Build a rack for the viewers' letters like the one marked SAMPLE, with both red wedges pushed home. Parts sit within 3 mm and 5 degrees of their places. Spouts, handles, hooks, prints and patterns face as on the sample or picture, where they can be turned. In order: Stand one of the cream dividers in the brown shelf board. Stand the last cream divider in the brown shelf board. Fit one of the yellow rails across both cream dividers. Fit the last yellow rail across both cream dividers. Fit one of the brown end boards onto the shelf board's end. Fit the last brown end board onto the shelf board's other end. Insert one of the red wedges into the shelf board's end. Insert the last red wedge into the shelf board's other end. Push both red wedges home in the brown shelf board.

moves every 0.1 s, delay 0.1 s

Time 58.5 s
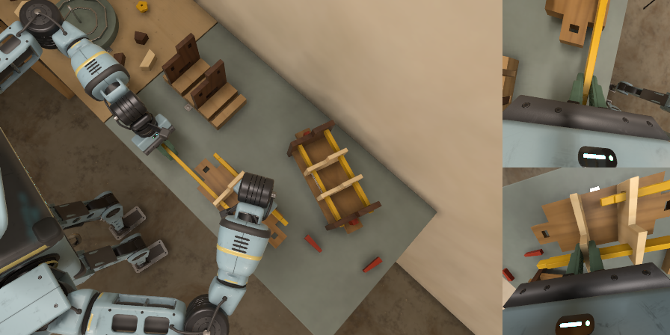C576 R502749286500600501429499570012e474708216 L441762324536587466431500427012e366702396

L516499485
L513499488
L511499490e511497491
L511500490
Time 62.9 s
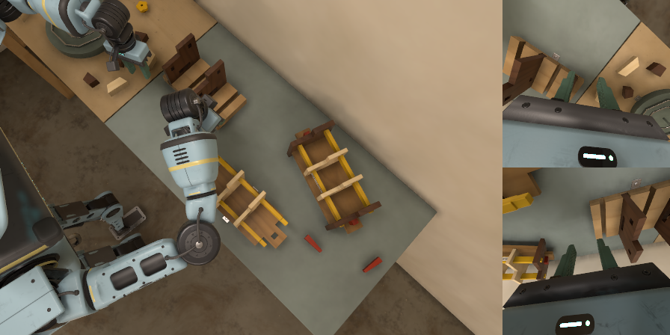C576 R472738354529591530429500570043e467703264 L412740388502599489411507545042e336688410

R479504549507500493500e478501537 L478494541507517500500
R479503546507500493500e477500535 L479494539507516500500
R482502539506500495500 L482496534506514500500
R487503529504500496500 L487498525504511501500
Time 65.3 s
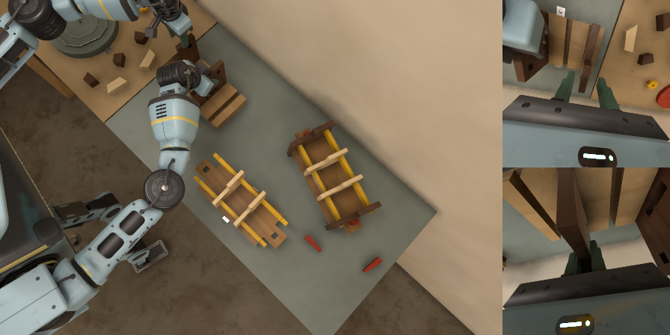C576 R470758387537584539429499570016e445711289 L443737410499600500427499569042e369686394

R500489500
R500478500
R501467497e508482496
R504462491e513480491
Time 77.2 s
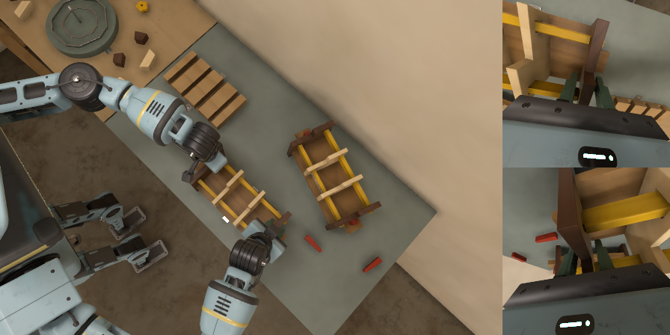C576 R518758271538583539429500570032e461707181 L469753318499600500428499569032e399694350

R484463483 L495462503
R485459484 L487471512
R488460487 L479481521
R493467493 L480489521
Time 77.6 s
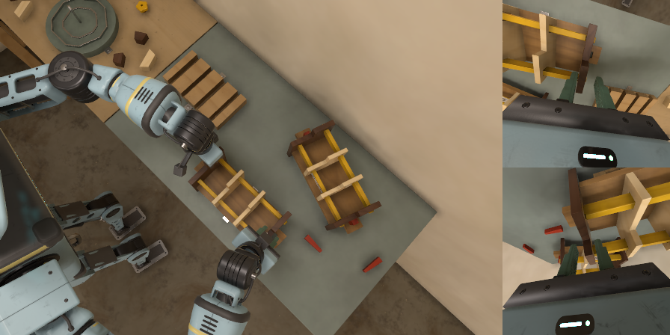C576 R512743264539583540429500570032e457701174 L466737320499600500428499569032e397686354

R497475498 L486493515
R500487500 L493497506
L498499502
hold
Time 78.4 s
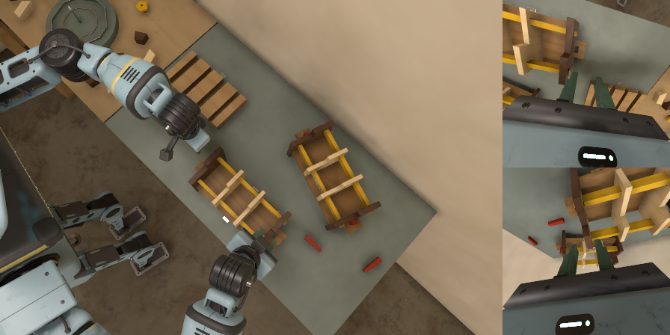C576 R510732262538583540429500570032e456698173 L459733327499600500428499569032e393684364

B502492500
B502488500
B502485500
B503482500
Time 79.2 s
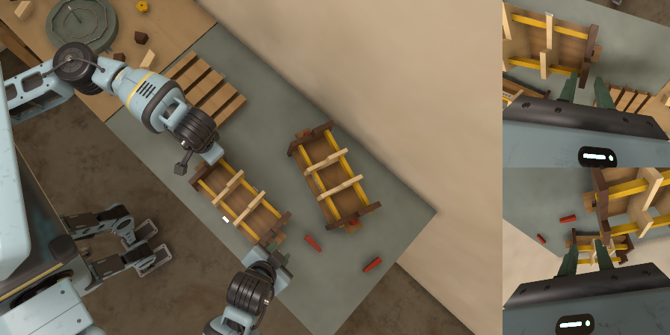C576 R520732253538583539429500570032e465698164 L469734317499600500428499569032e401684355

B505469501
B506467501
B506465500
B506463500
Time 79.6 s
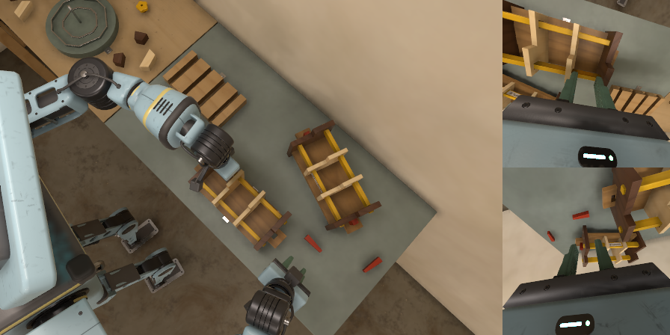C576 R531732242538583540429500570032e478698152 L480734306499600500428499569032e414684343

B506462500
B507462500
B507461500
B507461500
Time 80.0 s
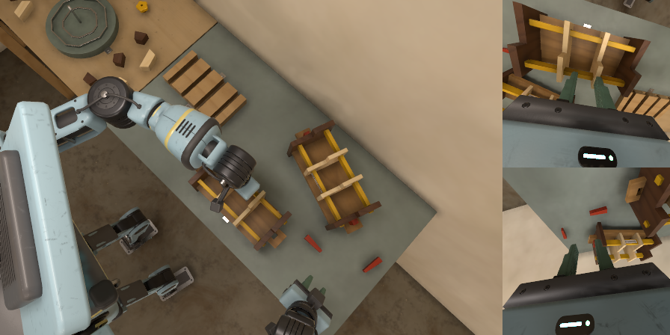C576 R542732232538583540429499570032e487698143 L491733296499600500428499569032e423684335

B507461500
B506461501
B506461501
B506463500
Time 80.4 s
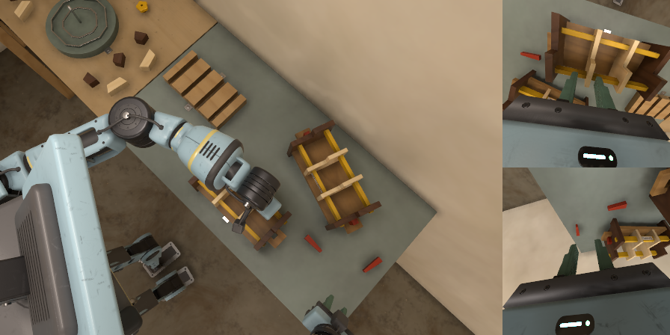C576 R554732220538583540429499570032e499698131 L503734284499600500428499569032e435684323

B507464500
B506465500
B506467500
B505469500
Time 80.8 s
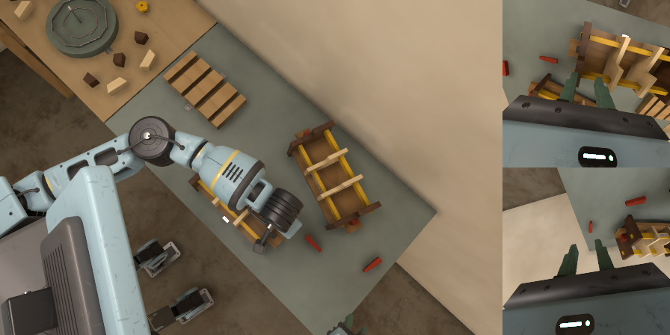C576 R567732208538583540429499570032e513698118 L516734272499600500428499569032e449684309

B505472500
B504474500
B504476500
B504479501
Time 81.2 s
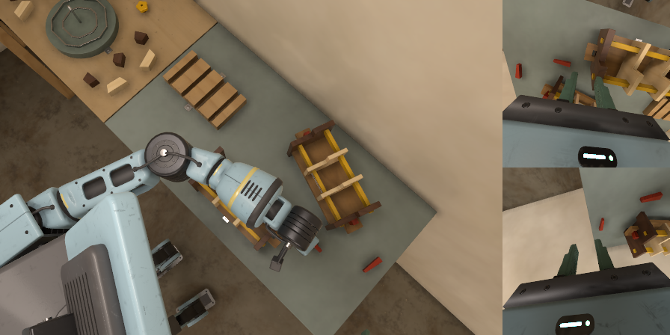C576 R574732201538583540429499570032e520698112 L524734265499600500428499569032e456684303

B503482500
B502486500
B502490500
B501493500
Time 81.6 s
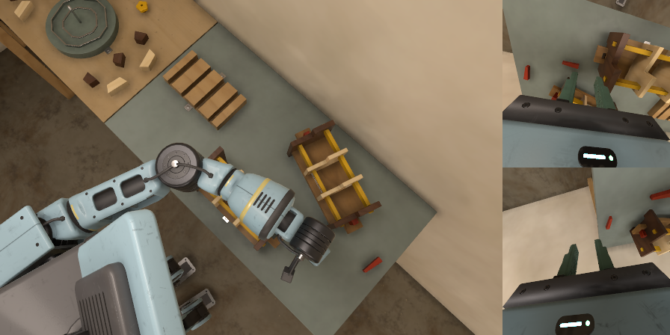C576 R580732195538583540429499570032e526698106 L529734260499600500428499569032e462684297

B501496500
hold
hold
hold
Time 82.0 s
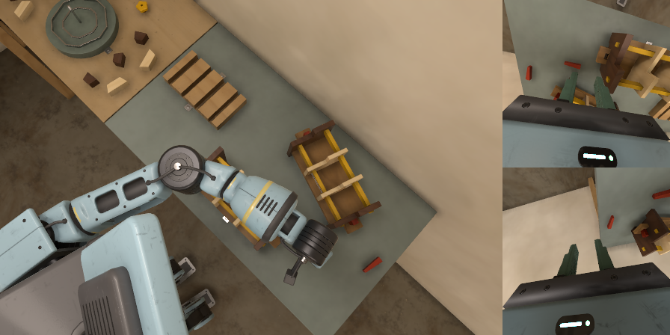C576 R581732195538583540429499570032e527698105 L530734259499600500428499569032e463684296

hold
hold
R501507508500501501500 L499499501499498501500
R502514518499502501505 L497497502497495503500
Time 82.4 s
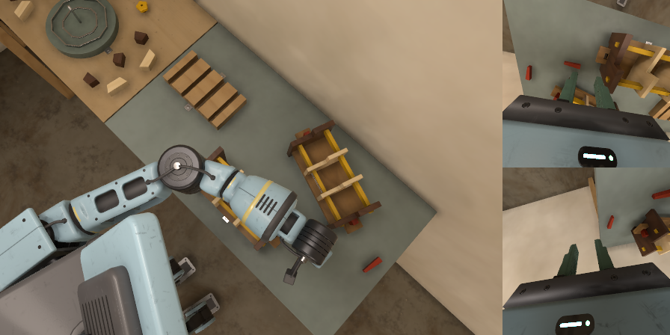C576 R581733196538584540429499570032e528699106 L530733259499600500427499568032e463684296

R503523529498504502500 L495496505495491505500
R504529537497505502506 L494494506494488506500
R504533541497505502500 L493493506494487507500
R504533542498506502500 L493493505494486507503
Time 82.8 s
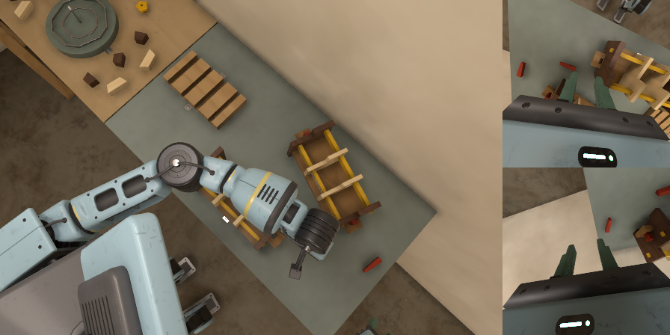C576 R582743208538586535433499574040e534705116 L528731261492599492418498558032e462684297

R504534542498506503500 L493493505493486507500
R504533542497505503500 L493493505493486507500
R504532541497505502500 L493493506493487507500
R503530539498505502503e506513544 L494493506494488506500
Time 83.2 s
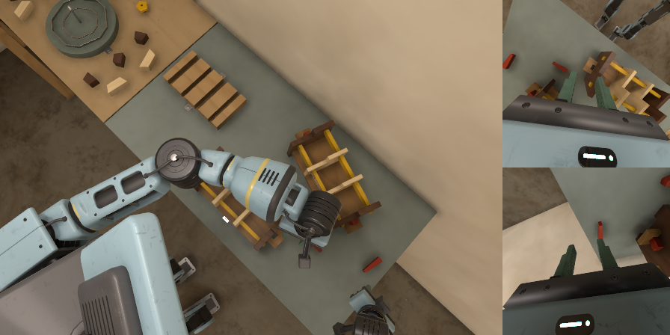C576 R584758226536589528439499579040e541714136 L524728263485597480408494540035e461685300

R502523530498504502500 L495494504496491504500
R502515521499503501500 L497496501497494503500
R501508510 L498499500498497502500
hold
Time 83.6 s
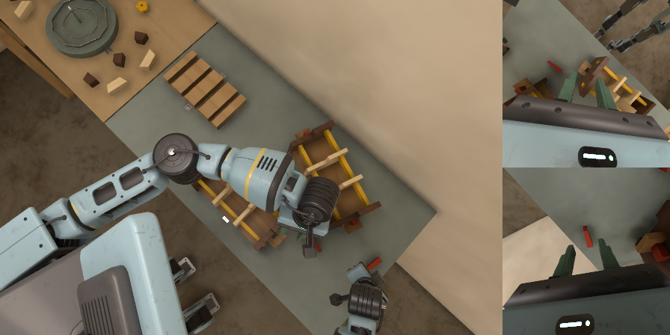C576 R585767238535590524444500583043e543719152 L523726264482594472405491529035e460685302

hold
L500500500
R501502500 L500500501500499500500
R504509502 L500499501499497502500
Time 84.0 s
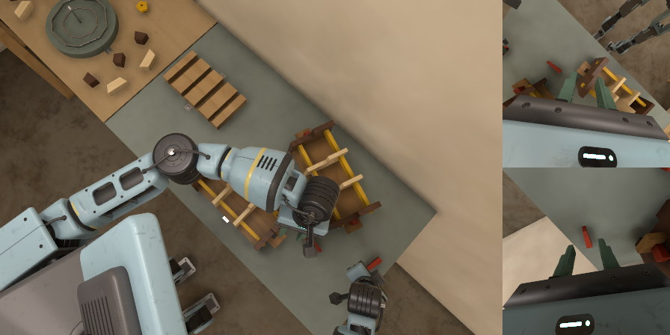C576 R585768238535590525444500583043e543719152 L523726264482594472405490528035e460686303

R506517504 L499497501497494503500
R508523506 L498495501495490505500
R509525506 L496493502494487506500
R508520506500500500500 L496492501493486507500
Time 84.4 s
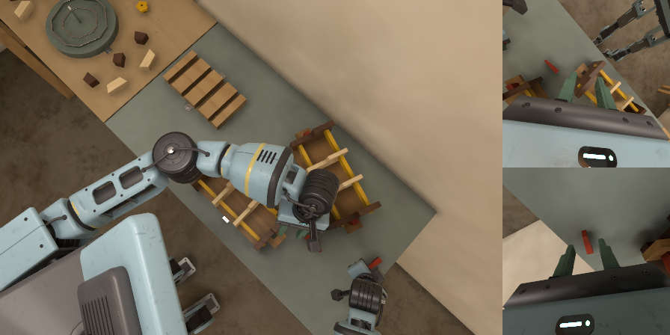C576 R588775240535590524444500583043e542722155 L522724265480591465403486518035e459686303

R506514504 L496492501492485508503
R503507502 L497492502492485508500
R501503500500500500460 L497491502492485508500
R500500500500500500460 L497491502492485508500
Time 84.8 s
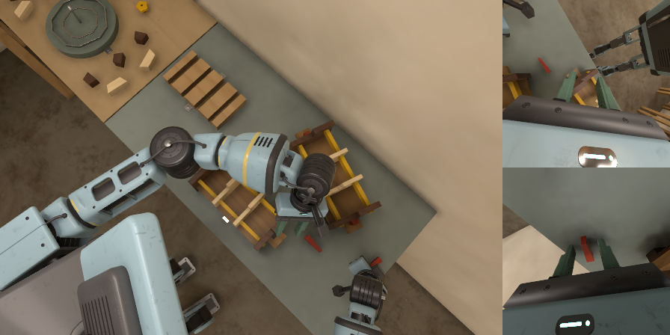C576 R590781242535590524444500583043e541724158 L520721266480584450403476498038e457688307

R500500500500500500460 L497492502493485508500
R500500500500500500472 L497492502493485508500
L497491502492485507500
L497492502492485507500
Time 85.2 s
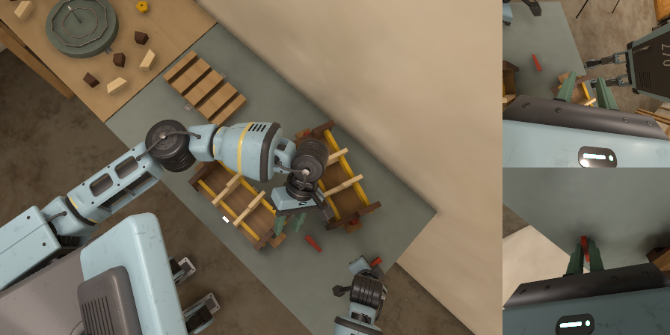C576 R590781242535590524444500583011e541725158 L519717266484575436410462478038e453691313

R500498500 L498492503492485508500
R500490500 L498491503492485508500
R498480500500499500500 L498491503493485508500
R490472501501495498500 L498491502493485508500
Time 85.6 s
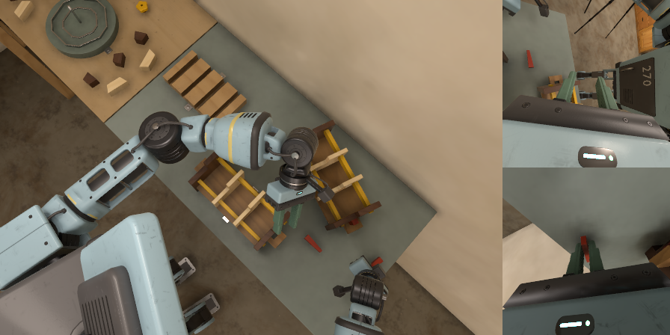C576 R590778242535590524444500583011e541724158 L518713268491567426420451466038e449693317

R481469504502490495500e504488483 L498492502492485507500
R475469505503486493500 L498491503492484507500
R472472506503484493500 L498491504492485508503e484502514
R471472506503483492500 L499491504492485508500
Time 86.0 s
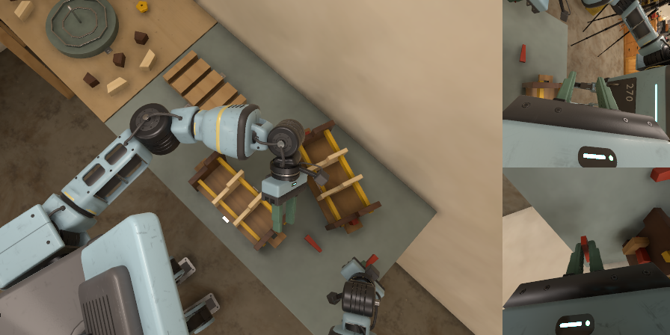C576 R580763244538586535429503570011e543719150 L517709269503556417438436454041e441695325

R471473506503484492500 L499492504493485508500
R471473506503484493500 L498492504493485508500
R471472506504483493500 L498491504492485507500
R470472506504483492500 L499493504492486507500
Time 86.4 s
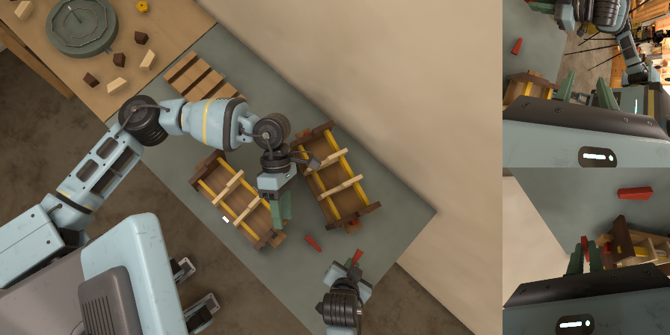C576 R567751246537579548415509551011e543716144 L517706271517548414457425450041e434697330

R469472506503484492500 L499493503493487507500
R470472506503484492500 L500494503495489505500
R470472506503484493500 L500496503497492503500
R470472506503483493500e501489494 L500498501498496502500
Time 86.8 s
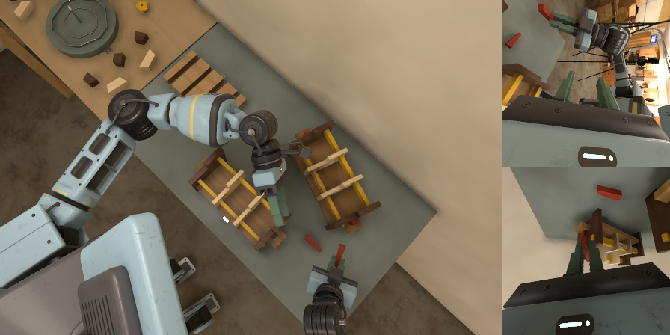C576 R556740248534573559407517533011e543713141 L516703272526543414471419450041e429697333

R469472506504483492500e501489496
R469473505504484492500e501490498
R469473505503484493500e502491499
R469471506503483492500e502489501
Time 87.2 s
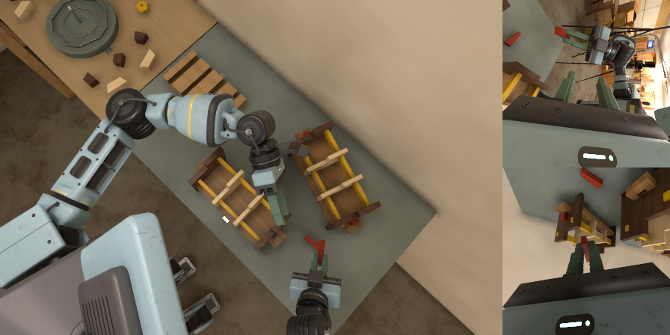C576 R542728251527566570404527511011e543709140 L516703272528543414473417450041e428697334

R469473506503484492500
R470474505503484493500
R472475505503485493500
R478480504502489495500
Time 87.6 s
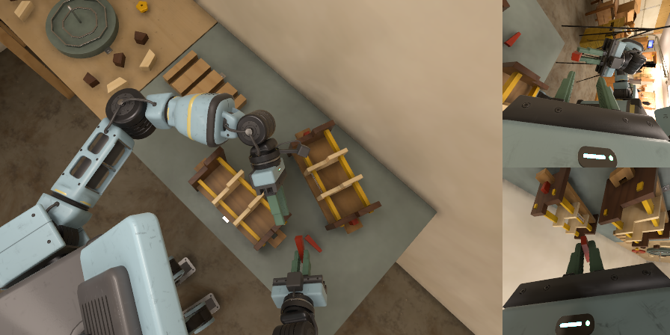C576 R529716253516560578408538489011e544705141 L516703272528543414473418450041e428697333

R484487502502492497500
R493494501
R499498500500499499500
hold
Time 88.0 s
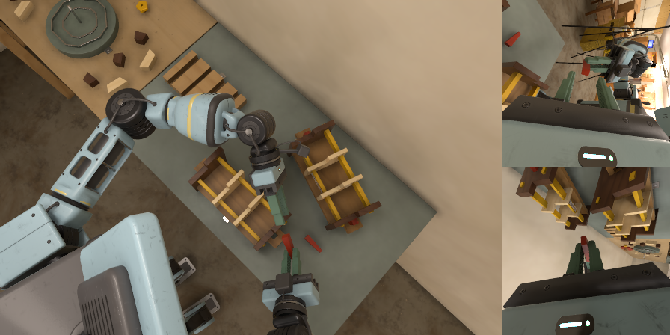C576 R523711254511558581412543482011e545703142 L516703272528543414473418450041e428697333

R500500501500500500500
L500501499
L502504492
L505508484499501499500
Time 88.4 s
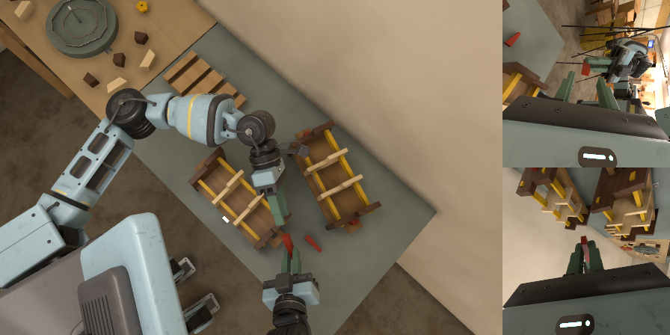C576 R523711254511558581412543481011e545703142 L517703272528543414473418450041e428697333

L508511478
L508512477499500499500
L506509480499500499500
L504506486
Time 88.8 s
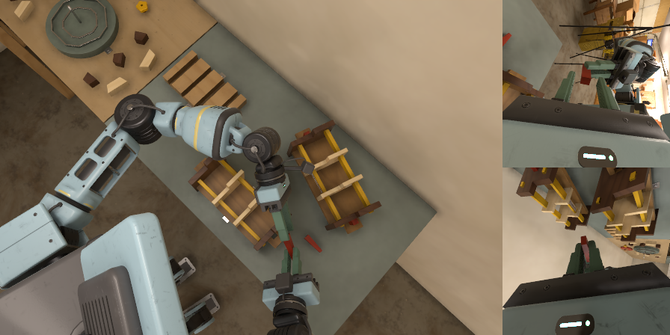C576 R523711254511558581412543482011e545703142 L520708262528541413471417452041e432701331

L502503492
hold
hold
L500500501500500500460
hold
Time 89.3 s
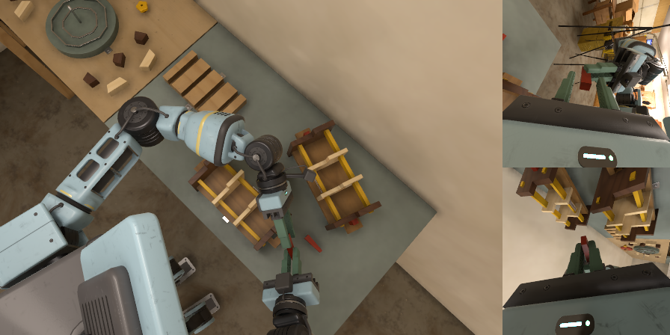C576 R523711254511558581412543482011e545703142 L520709259528541413471417452041e433701330

hold
hold
hold
hold
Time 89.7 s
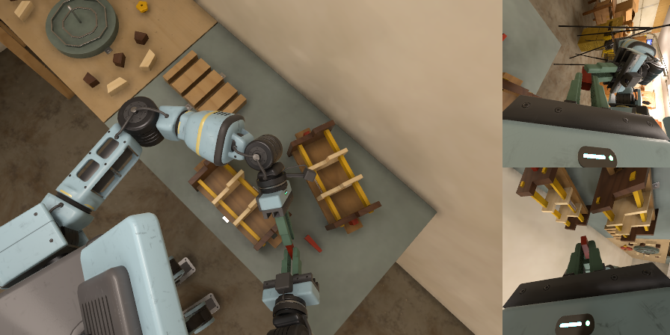C576 R523711254511558581412543482011e545703142 L520709260528541413471417452017e433701330

hold
hold
R500500500500500500527
hold
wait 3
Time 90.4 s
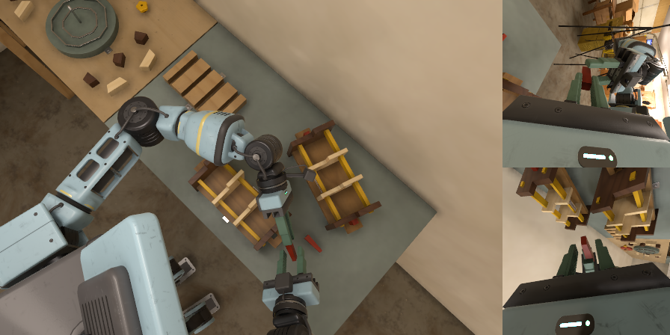C576 R523711254511558581412543482038e545703142 L520709260528541413471417452017e433701330

hold
R499497496
R498492488
R498488480
R499486473498499501500
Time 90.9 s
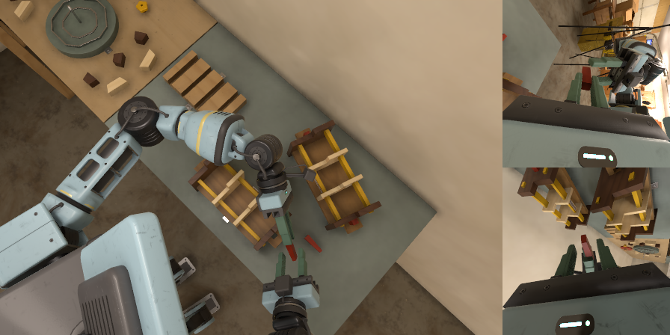C576 R523709251511558581412543482038e544701138 L520709260528541413471417452017e433701330

R500488477498498501500 L500502499502501500500
R500494488 L500505499505503500500
L500510499509505501500
L501515499513506502500
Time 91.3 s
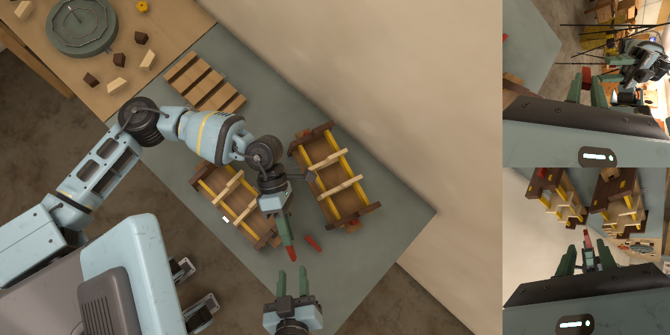C576 R523705243509559580412542479038e542698132 L520710259525545414469420449017e435699329

L501518499515507501500
L500519498516508501500
R505511502497498501500 L500519499517509502500
R514529506492495502500 L500518499517509502500
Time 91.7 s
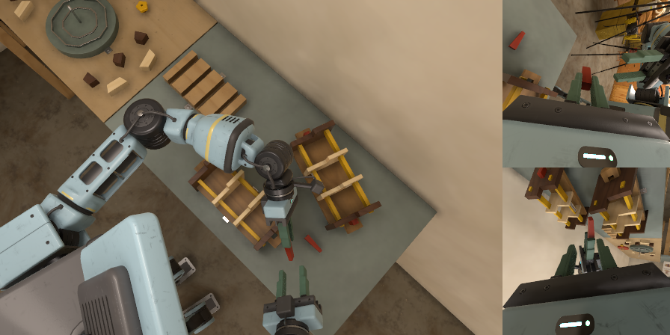C576 R523706243509560580412542479038e542699132 L520718259514563424465432436017e441693324

R521543508489492504503 L501519499517509501500
R522546508489491504500e502511508 L501519500517508501500
R522546508488491504500 L500518500517508502500e515484484
R521545508488491504500 L500517500517509502500
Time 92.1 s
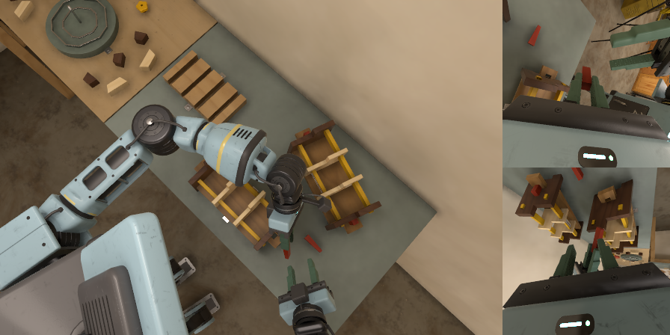C576 R532724247497571570413533463041e543704136 L521727259504581441457448426017e448688318

R522545507488491504500 L501516500517509501500
R522547507488491504500 L501519500517508501500
R522544507488491504500 L501517501517508501500
R522543507489491504500 L501516501517508502500
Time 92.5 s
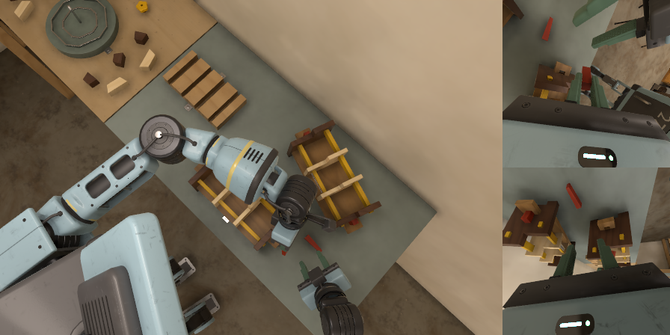C576 R541743250484582555417519447041e545710146 L521734259496593463448466421017e454683310

R522543507489492503500 L501516501517509502500
R521541507489492503500 L501516501516509501500
R518535506490493503500 L501516501517509501500
R513525504493495502500 L501516501517508501500
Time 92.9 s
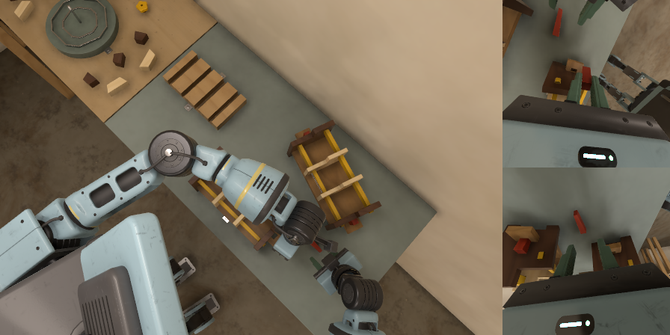C576 R549760253474588540424506436041e544714157 L521740259490598485440482422017e459681303

R508515502496498500500 L499517503515507501500
L494519508512506501500
L490520512508504501500
R500499501500500500500 L488518512
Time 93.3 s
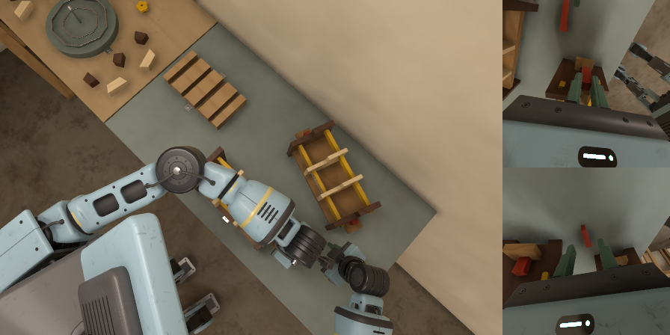C576 R553768254471590532427500432041e544716164 L521747261488599508432498427017e462681296

L490512508
L495505504
hold
hold
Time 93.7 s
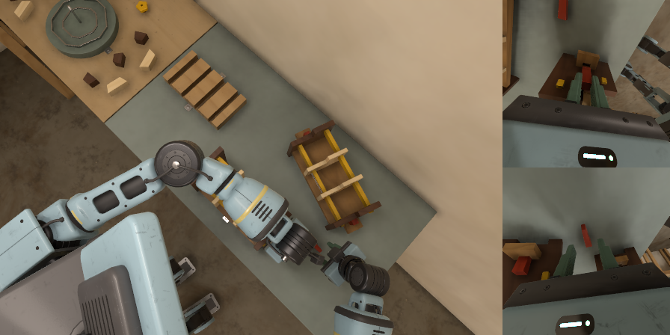C576 R553767254471590532427500432041e544716165 L517753265488599511431500428017e461682300

L500503500
L500506501
L500507501
L500506501
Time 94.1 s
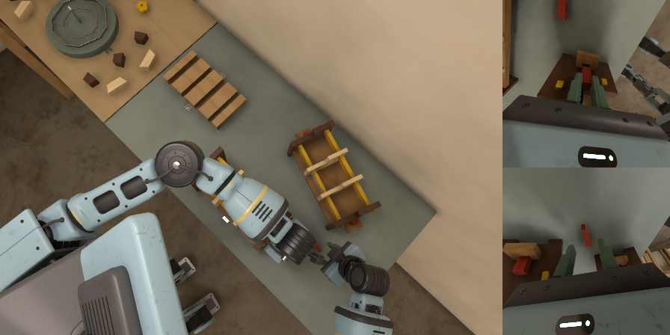C576 R553767254471590532427500432041e544716165 L517754265488599511431500428017e461683300

L500506501
L500506500
L500507500
L499506500
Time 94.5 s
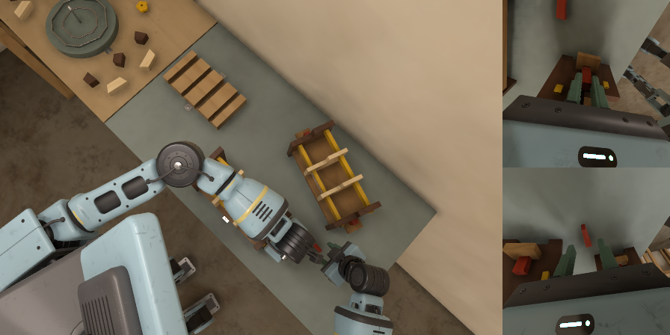C576 R553767254471590532427500432041e544716165 L517757265488599511431500428017e461685300

L499505501
L500505501
hold
hold
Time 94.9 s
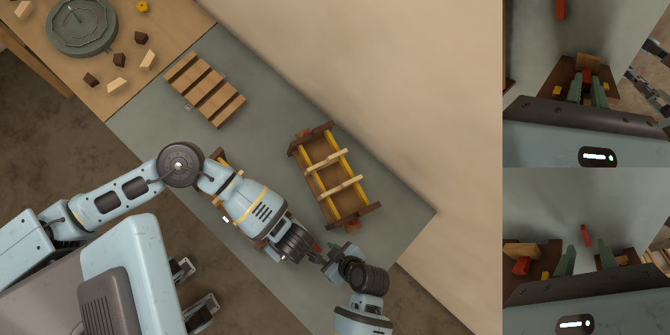C576 R553767254471590532427500432041e544716165 L517757265488599511431500428017e461685300

R499509502e500500501 L500502500
R497518505500500499500 L500500500500501500515
R495524507
R495525508500501499500 L501498500
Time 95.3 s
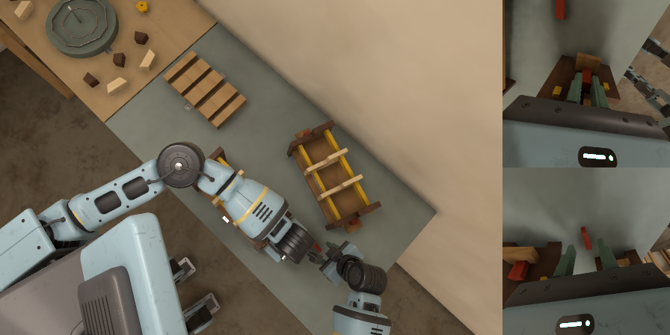C576 R552772255471590532427501432041e543718166 L517757265487599512430499428017e461685300

R495521506 L501491499
R495515504 L502481498499499499500
R497507502 L502474497497497498500
R499503501500500500460 L502473497494495496500
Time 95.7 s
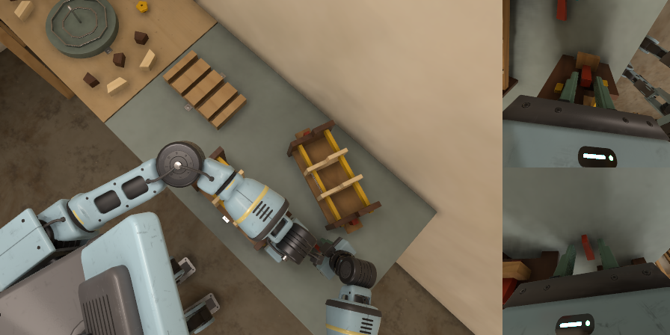C576 R550780258472590532426501433041e542721168 L517752264488599510431499428032e460682301

L502474497491493494500e488486515
L501476498489491493503
L501477497488490492500
L501476497487489492500
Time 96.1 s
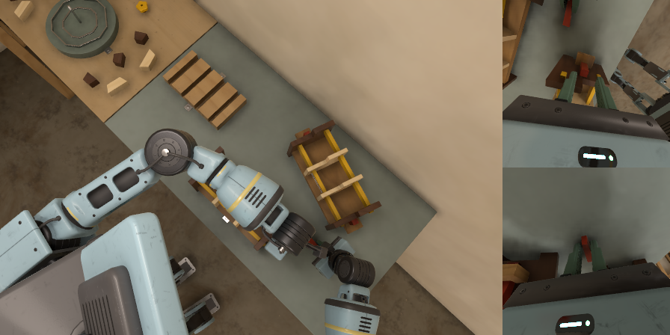C576 R550781258472590532426501433013e542721168 L518742263496600498438496422035e456677306

L501476499487490492500
R500499500 L500477500487490492500
R500491500 L498478501487490492500
R500480500501500500500 L496479502488490492503
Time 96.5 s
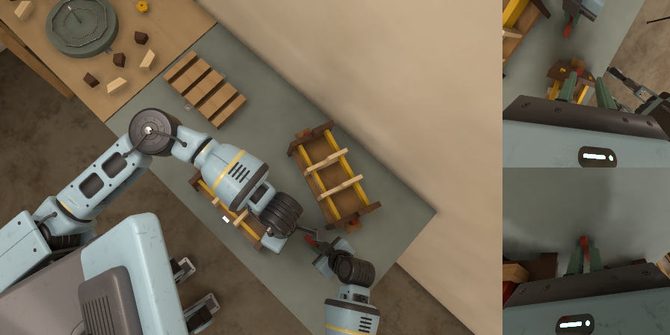C576 R550781258472590532426501433011e542721168 L518732263510597480450488414035e448676315

R499466501505503500500 L493480505488490492500
R498456503509506501500e506486481 L491482507487490492500
R494451505512508501500e505486477 L489486509487489492500
R489451507514509502500e503490476 L488489511487489492504
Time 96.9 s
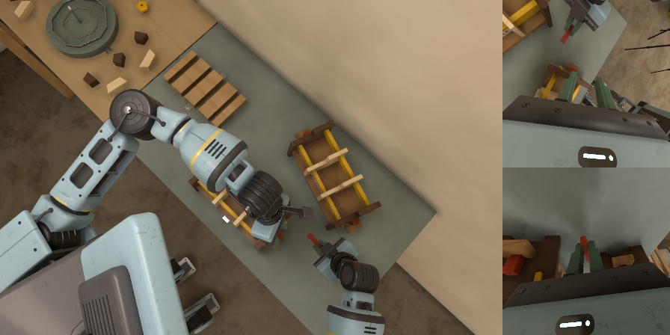C576 R550767258474588540423506436011e544717163 L516724265526590465461477411035e437677326

R484453509515509502500e501493476 L487491512487490492500
R479456510515509502500e500495479 L486493513488490492500
R473459511516510501500e500496482 L486493514488490491500
R469462512516510501500 L485493514487490491500
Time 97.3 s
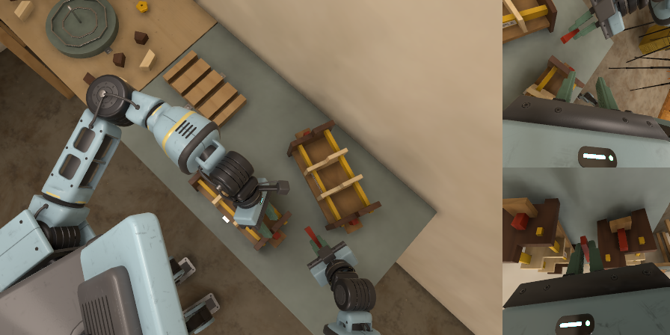C576 R542744263480575563414517452011e545713152 L509719270545577455473463411039e417682337

R466465513515510501500 L485492514487490492500
R464467514515510502500 L486489514488490492500
R463470513515510502500 L486489513488490492500
R463469513516510501500 L487488512487490492500
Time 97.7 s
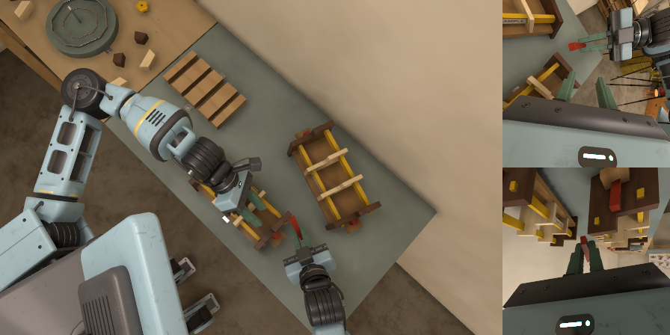C576 R529731267488560579409524468011e544713150 L504716276560563450480452415039e405687341

R466468513515510501500 L488485512487491492500e465506504
R469469512514509502500 L489483513488490492500
R478473508511507501500 L489483512488490492500
R485481505508505501500 L490484510489491493500
